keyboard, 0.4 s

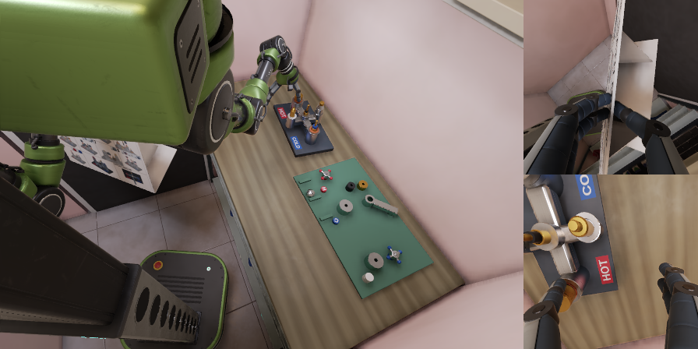R 148 702 872, 0 100 -1, -98 0 -18, 126, tips 0 -73 146, 12 74 147, -12 74 147. L -519 599 605, -28 96 -2, 37 13 92, 0, tips 0 7 144, 12 -6 146, -12 -7 146. Base. Camera 1671, 7 82 56, 100 -8 0

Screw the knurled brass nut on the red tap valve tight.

R> d3 s4 thumb 0 1 0 L> d1 B 0 0 -0.1
